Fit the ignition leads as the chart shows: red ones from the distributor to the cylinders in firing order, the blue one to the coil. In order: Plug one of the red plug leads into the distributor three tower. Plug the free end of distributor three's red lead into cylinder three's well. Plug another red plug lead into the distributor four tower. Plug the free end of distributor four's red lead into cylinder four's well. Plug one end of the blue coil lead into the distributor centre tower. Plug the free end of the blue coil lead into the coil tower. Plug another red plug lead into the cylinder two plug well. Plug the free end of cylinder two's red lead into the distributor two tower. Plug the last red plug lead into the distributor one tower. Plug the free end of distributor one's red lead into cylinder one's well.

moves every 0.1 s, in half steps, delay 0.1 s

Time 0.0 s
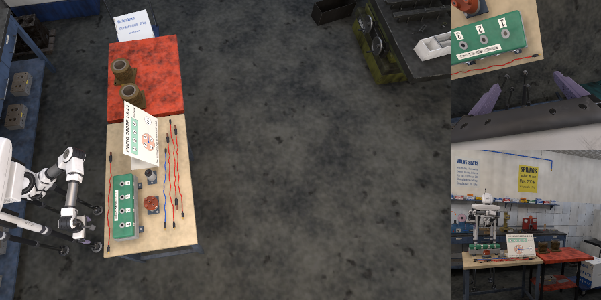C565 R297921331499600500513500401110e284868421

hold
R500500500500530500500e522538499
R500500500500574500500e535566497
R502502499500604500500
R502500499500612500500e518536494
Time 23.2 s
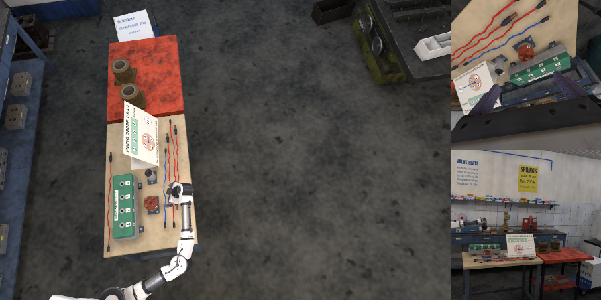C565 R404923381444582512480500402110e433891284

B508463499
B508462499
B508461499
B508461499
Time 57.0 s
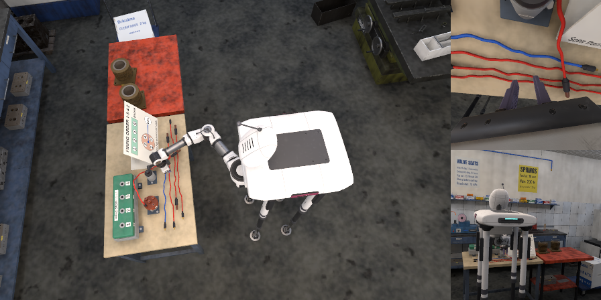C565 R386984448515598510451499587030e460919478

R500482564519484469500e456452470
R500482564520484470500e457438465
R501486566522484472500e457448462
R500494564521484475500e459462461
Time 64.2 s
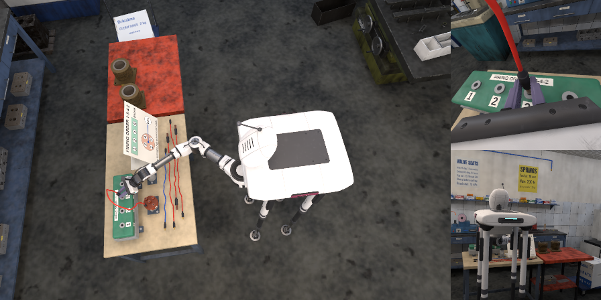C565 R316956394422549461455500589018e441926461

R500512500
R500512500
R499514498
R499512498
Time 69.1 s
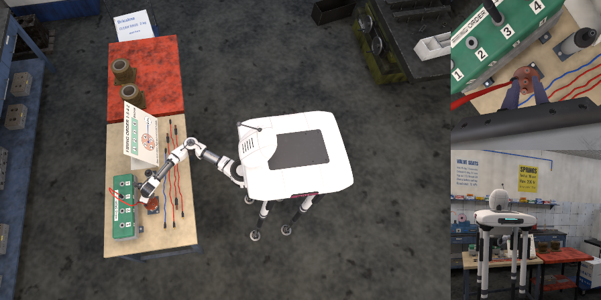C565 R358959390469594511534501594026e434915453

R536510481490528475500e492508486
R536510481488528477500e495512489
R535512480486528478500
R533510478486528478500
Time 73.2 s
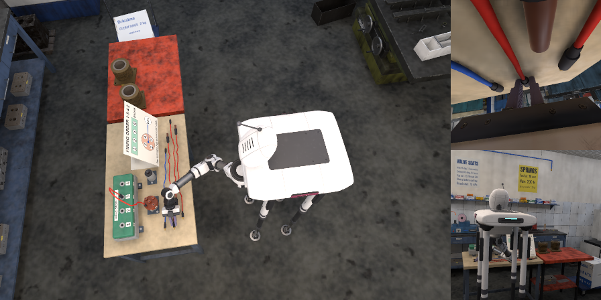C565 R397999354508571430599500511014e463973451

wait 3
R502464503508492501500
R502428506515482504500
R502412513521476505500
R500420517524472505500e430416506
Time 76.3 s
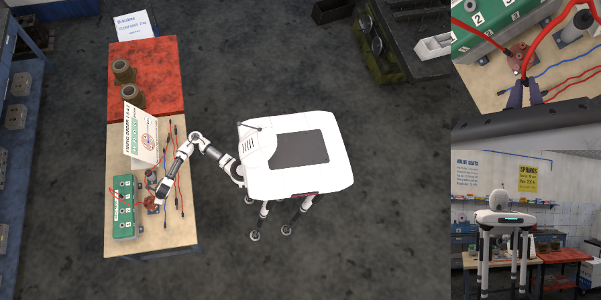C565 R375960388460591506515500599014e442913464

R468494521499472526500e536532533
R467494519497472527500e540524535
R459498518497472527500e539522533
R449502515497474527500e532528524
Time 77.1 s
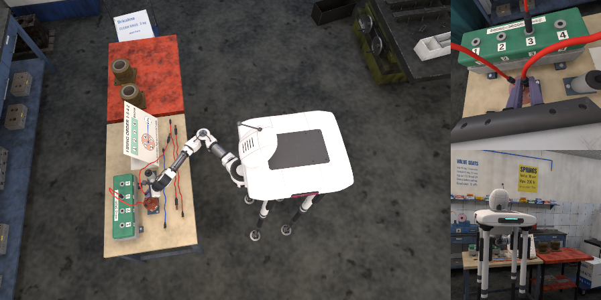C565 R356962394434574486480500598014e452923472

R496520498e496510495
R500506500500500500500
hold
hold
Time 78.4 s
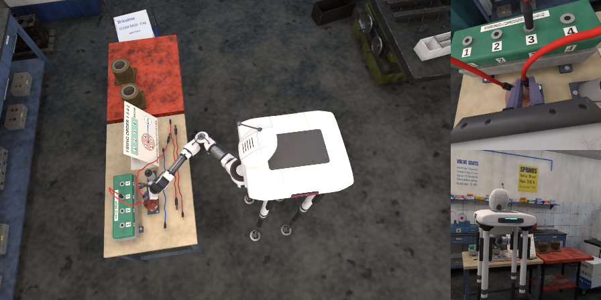C565 R352970393433573486480501598014e451928470

R500512500
R500512500
R500516500
R500518500
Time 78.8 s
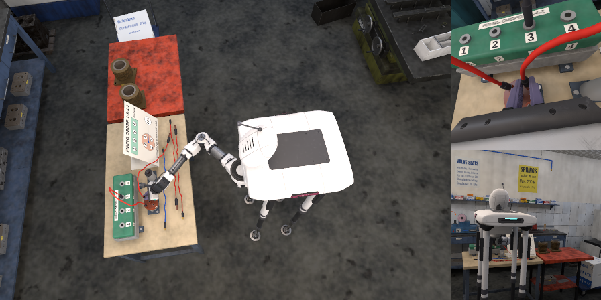C565 R352972393433573486480501598014e451929470

R499516498
R499518498
R499522498
R497524500
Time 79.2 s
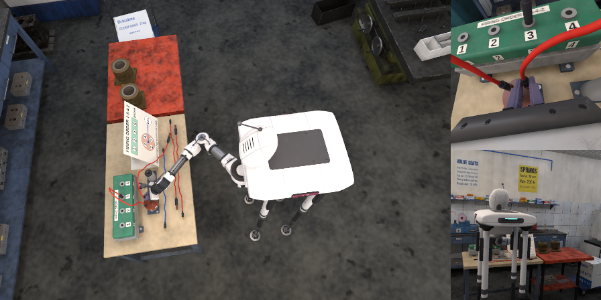C565 R352973393432572486480500598014e451931470

R497526500
R497524500
hold
hold
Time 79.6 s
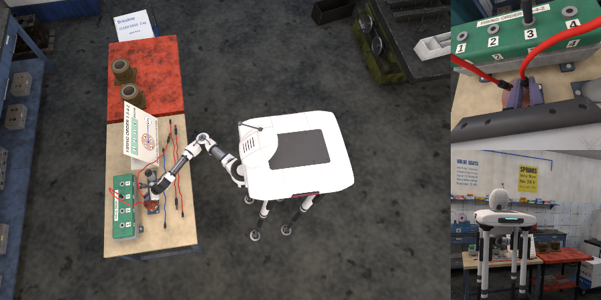C565 R352974393432572486480500598014e452932470

R497514500501500494514
R497504500501500494509e493488498
R497502500e494488499
hold
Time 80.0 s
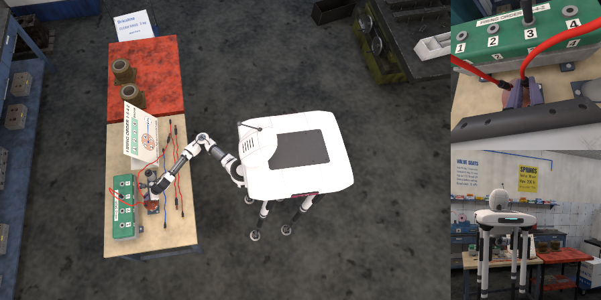C565 R352974393433573486480500598014e451931470

hold
R499500498500500500500
hold
R502500499
hold
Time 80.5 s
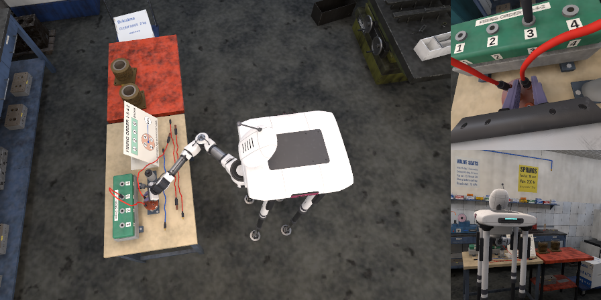C565 R352974393433573486480500598023e451930469

hold
hold
R526472508
R551444519500498497507
R561440540503490488500e541444542
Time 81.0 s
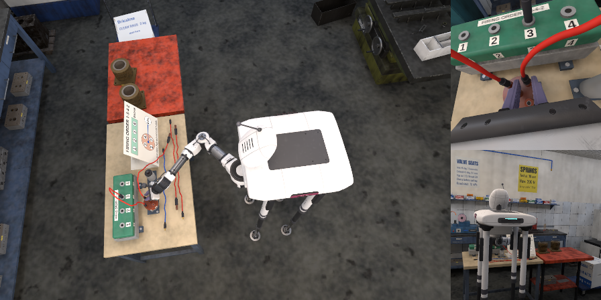C565 R355970394433573486480501598023e452930471

R556454556505482479500
R538476566508478474500
R526492570510476470500
R518498571510474470500
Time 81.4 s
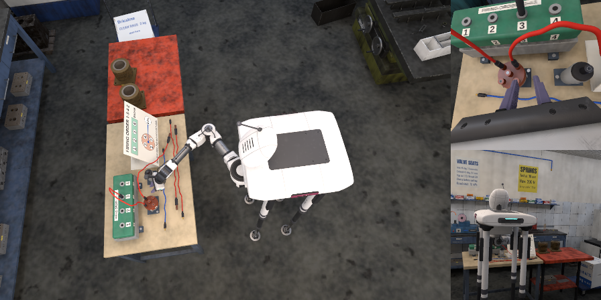C565 R365963406447583482468500595030e461919479

R518500571512474472500e510468507
R519500573514476472500
R519498573514476472500
R517500574517476473500
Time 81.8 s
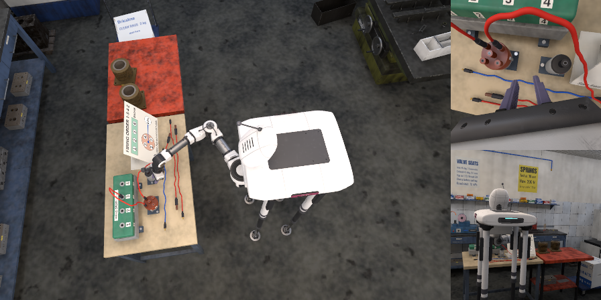C565 R369962421469594483451500587030e464912481

R515504575518474474500e490472493
R514506574518474474500
R514506574520476476500
R514508574522476476500
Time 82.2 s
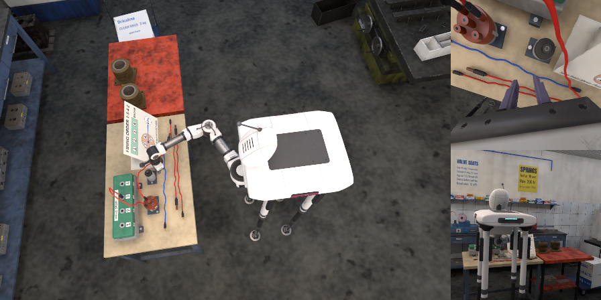C565 R373963437490599491436501577030e462907480

R514512577523476478500e479478485
R511514576523476478500e485478486
R508514576525476480500e481480484
R508518576526476481500
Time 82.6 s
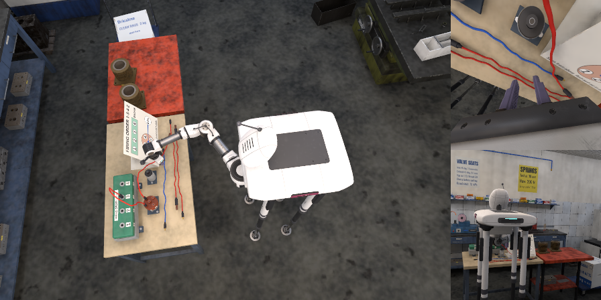C565 R376965453507599507424501565030e458903477

R505518575525474484500
R507522577525474484500
R505522575528476484500
R504524574529476486500e487494489
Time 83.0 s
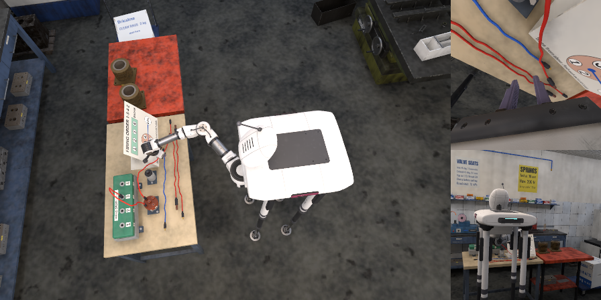C565 R377969469517595528413501550030e455902474

R503524575529476489500e492494493
R501524576529474489500e496496495
R501524576530474490500e499500498
R501528576531476492500e496504498
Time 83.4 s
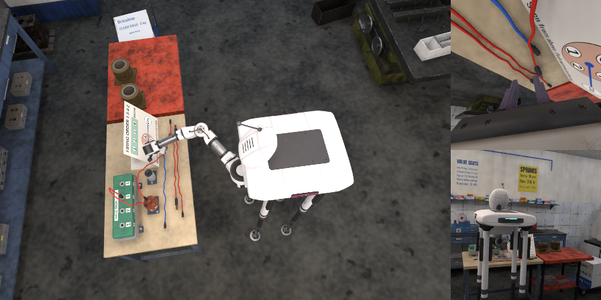C565 R378974485518584550406500533030e453902473

R501536573530476493500
R502556563524482495500
R503572548516488498500
R501568529
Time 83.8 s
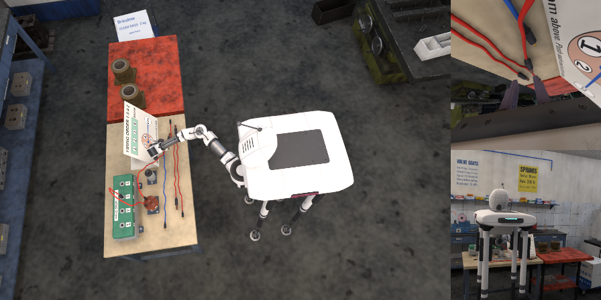C565 R378983500513572568402500519030e453905473

R502550513
R501526504
R500508500500498500500
hold
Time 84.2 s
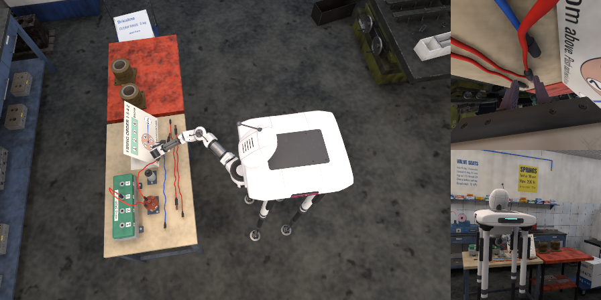C565 R378992503512571570402500517030e452912473

hold
hold
R499504526500498500492e501500502
R497510547500494500500e506502505
R497518547500494500500
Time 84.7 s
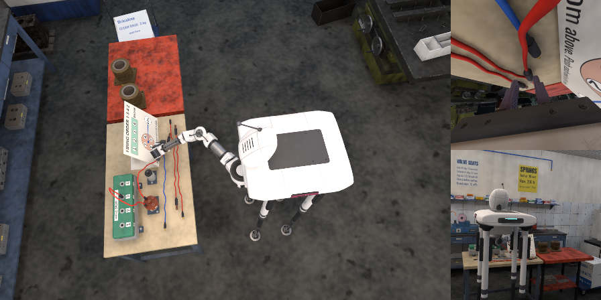C565 R378992504511571570401500516030e452911473

R498524528
R501526514
R500522507
R500514503
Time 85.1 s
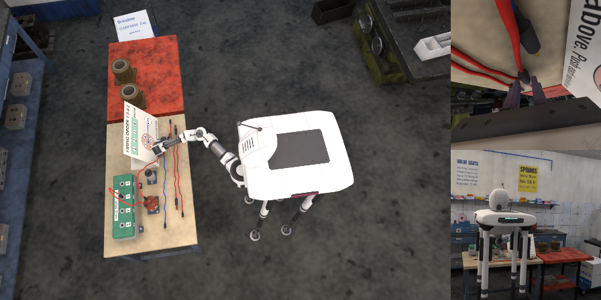C565 R378997512510571570401500514022e453915473

hold
R500500500
R500500500500498500478
hold
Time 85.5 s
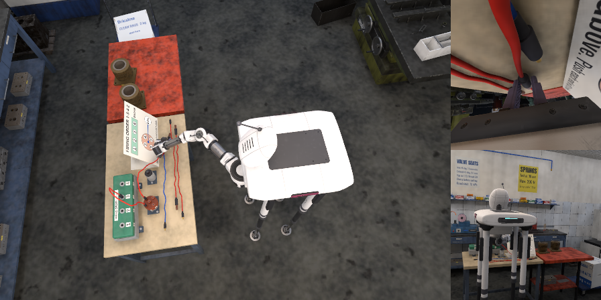C565 R378999512510571570401500513022e452916473

hold
hold
hold
hold
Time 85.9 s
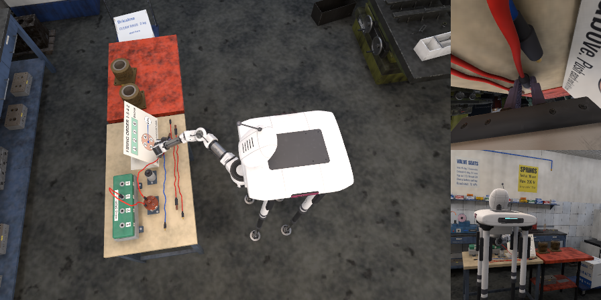C565 R378999512509571570401500513018e453916473

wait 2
R499462496492506503500
R499424488484510505500
R495402476476514505500e515444511
R489404458471516504500e506446501
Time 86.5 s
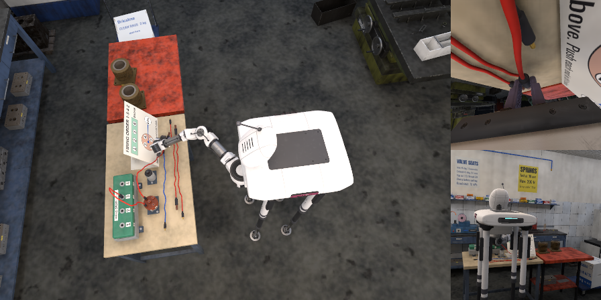C565 R378991511510575566401499516018e455911475

R481418440468518506500
R477434425466520508500
R474446417467520509500
R472452414467518509500
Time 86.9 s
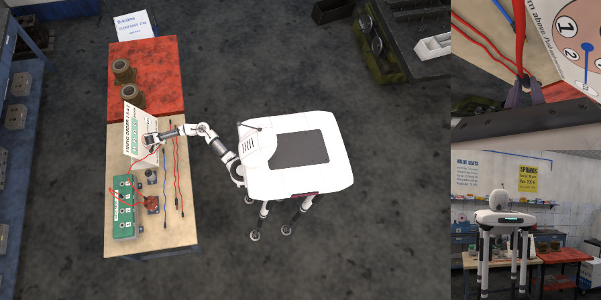C565 R375974499513588546404499529018e455903475

R471456412468518511500e490490490
R471456412469520512500e490488490
R469456414471520514500e491490491
R466460416469520515500
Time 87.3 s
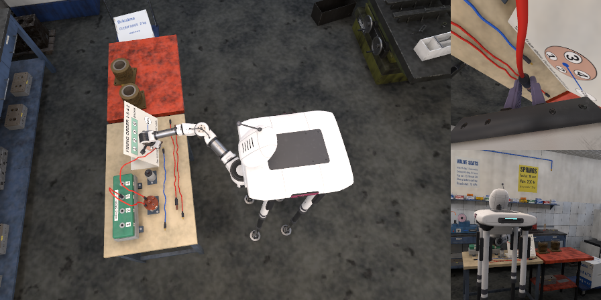C565 R369964481510597523409499542018e453901473

R462462421470520517500
R459464423470520517500
R457466425471518518500
R454470427473518520500e495504496
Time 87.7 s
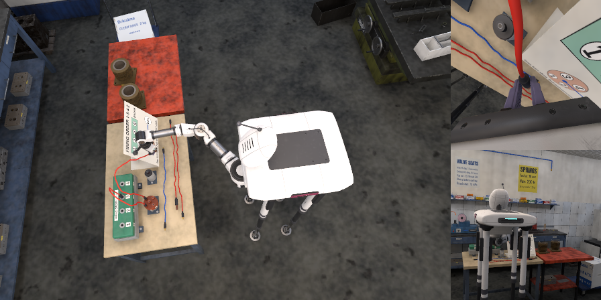C565 R361956464500600500416500555018e451901471

R452472431471520521500
R449472433472520523500
R447478437475520523500
R444480440475518523500
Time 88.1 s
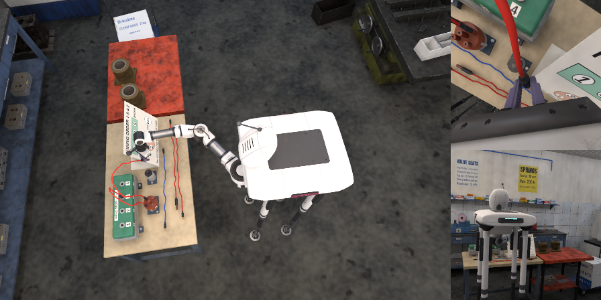C565 R351950449483597481425500566018e450903470

R442480441476518525500e492518496
R440482442476520525500e495518496
R440482445477520527500e492520496
R438482446478520528500
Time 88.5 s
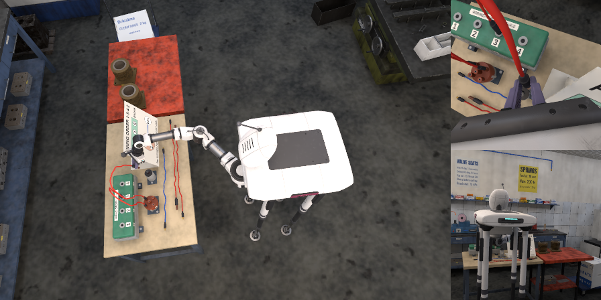C565 R338946436464588469435500576018e448908469

R433488442481520529500
R425494441482518526500
R425514445489512518500e458522459
R431532456e454518447
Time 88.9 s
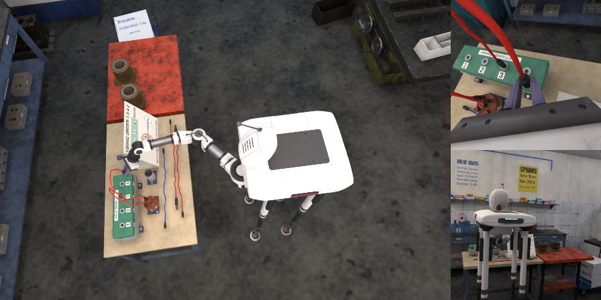C565 R324943424443573463446500584018e445913466

R454540471500502503500e468516459
R478538487
R494522499501502502500
hold
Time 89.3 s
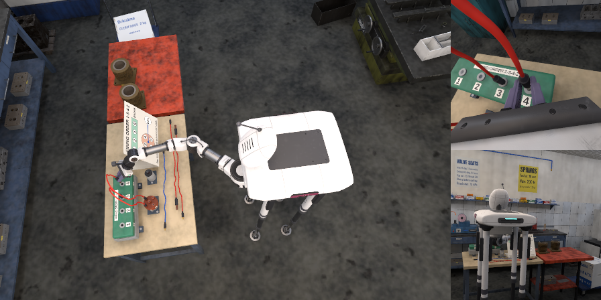C565 R314950417440570463448500585018e438917458

hold
hold
hold
hold
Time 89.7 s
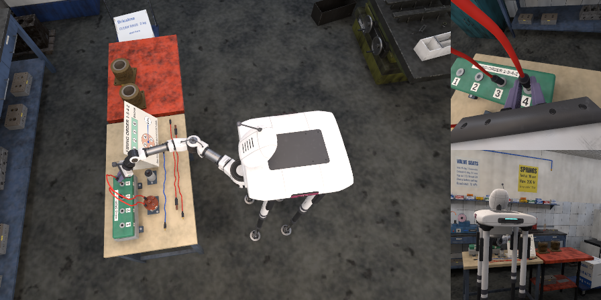C565 R314951417439570463448500586018e438917458

R500500500
R500504500
R500508497
R502512496
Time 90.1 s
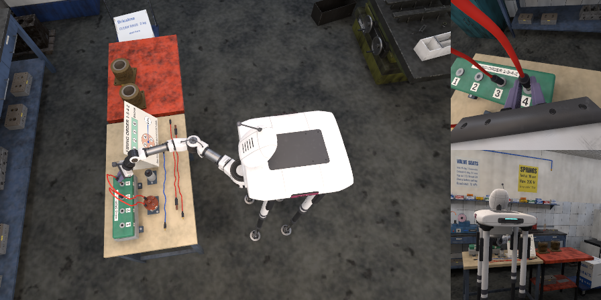C565 R314951417439570463448500586018e438917458

R502512496501500502500
R500510497
R500510497
R502512499
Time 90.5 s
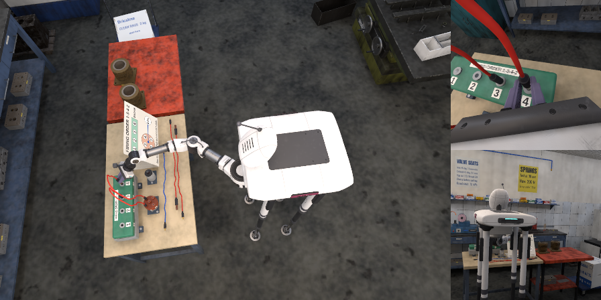C565 R314954417439570464448499586018e438919458

R500512500
R500512500
R500512500
R500512500
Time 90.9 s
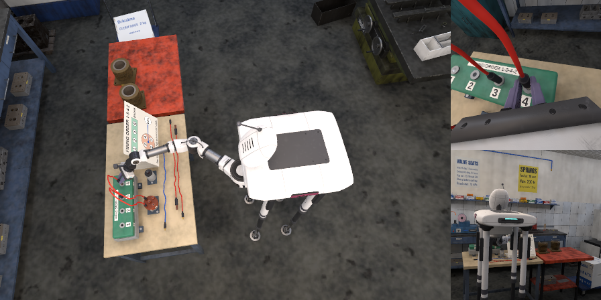C565 R314956416439570464448499586018e438920458

R500514500
R499512498
R500510500
R500512500
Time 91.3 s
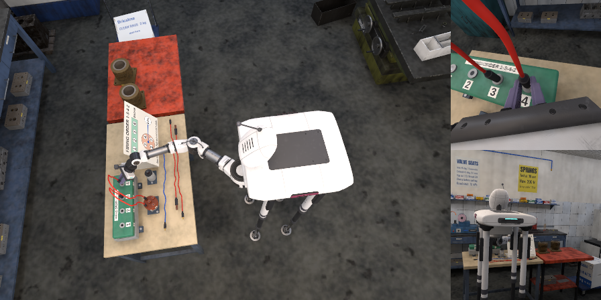C565 R314959416439570464448499586018e438921458

R497516500
R497518500
R499516498
R499516498
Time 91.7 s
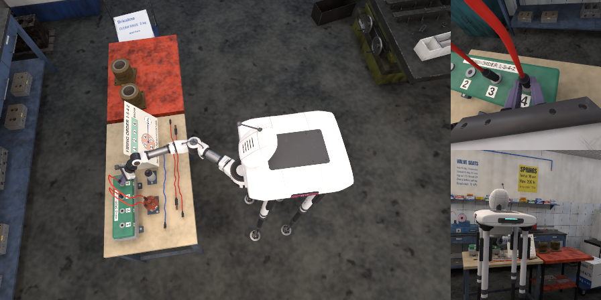C565 R314961416439570464448499586018e438923458

R497520500
R497524500
R497528500
R497530500
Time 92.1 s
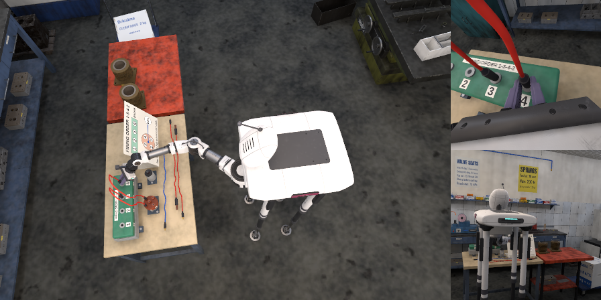C565 R314961417438569463448499586018e439924458

R499528498e498502497
R499526498
R497526500
R497530500
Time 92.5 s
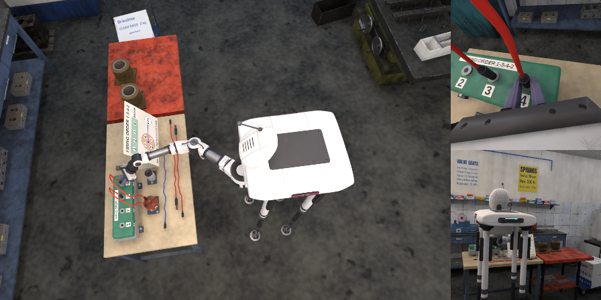C565 R314964417438569463448499586018e439924458

hold
hold
R497518500502500496515
R497506500502500496508
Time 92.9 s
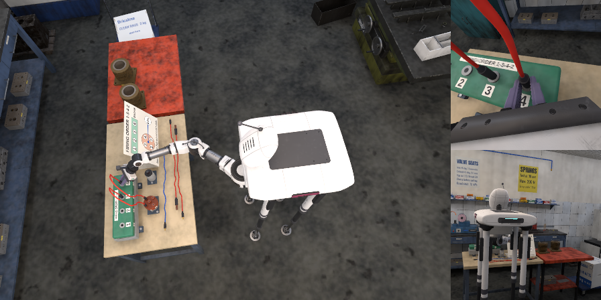C565 R314964416437569463448499585018e439925458

R497504500
hold
hold
hold
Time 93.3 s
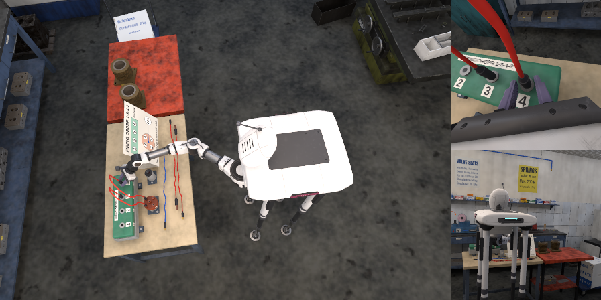C565 R314965416439570464448499585029e439924458

hold
R500500500
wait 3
R525472514
R552448524500502497505
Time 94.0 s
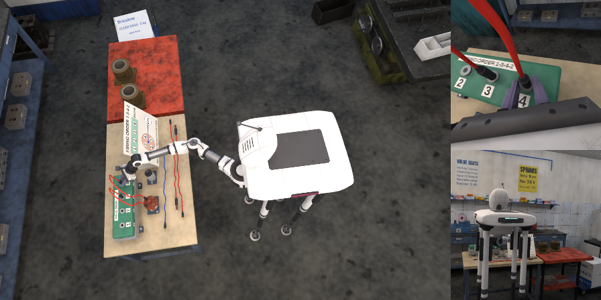C565 R314964416439570464448499585026e439924458

R570444521504512492500e545444559
R576462502508522484500e537432544
R568484485510528480500e522436523
R560500474509532479497e505442504
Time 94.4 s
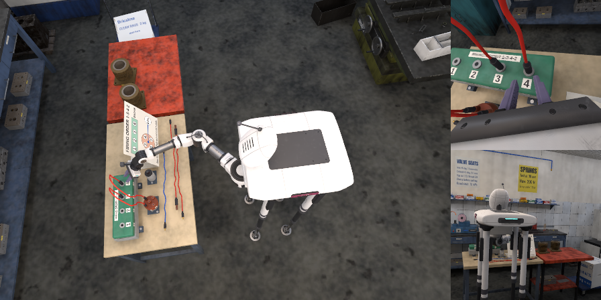C565 R327954420439574471456499590031e447915468

R555510470508534477500
R554510468507532475500
R554508468505532476500
R552508469505532476500
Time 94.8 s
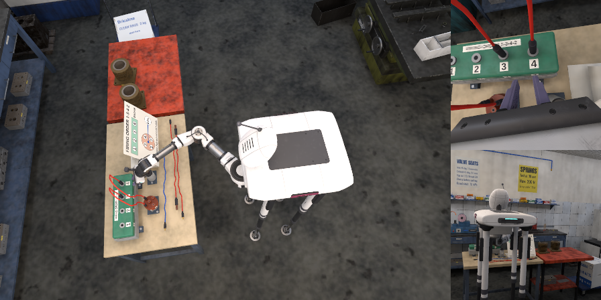C565 R338955414447584489478499598028e447904468

R549508469502532476500
R545510470501532474500e479474471
R543512471500532476500
R542512472500532476500
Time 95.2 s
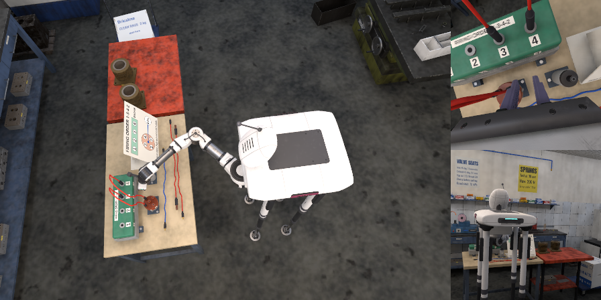C565 R349957407460592501502499600028e443898463

R539512472498532477500
R536512471496532478500
R534514472496532478500
R533514474493532478500
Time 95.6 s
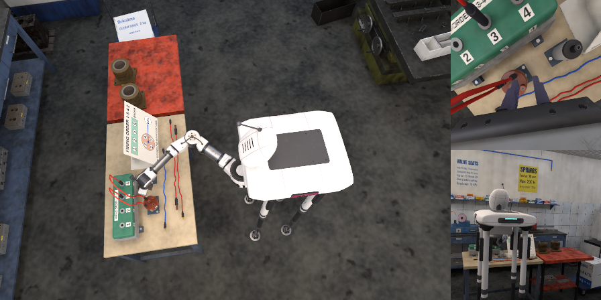C565 R357959401477597507525499597028e438897457

R532514472492532479500e487504482
R530514473490532480500
R529514472490532480500
R527514473489534481500
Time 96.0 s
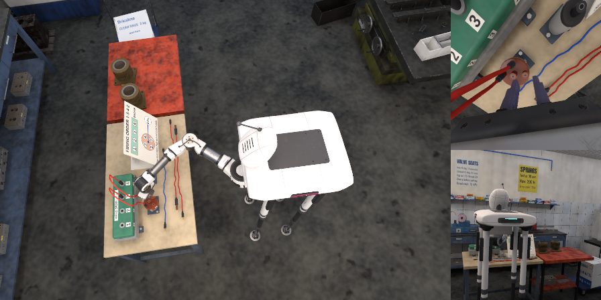C565 R364962395493600505547499588028e435899453

R526514471487534482500
R526514471487532482500
R523516471485532483500
R522516472484532485500
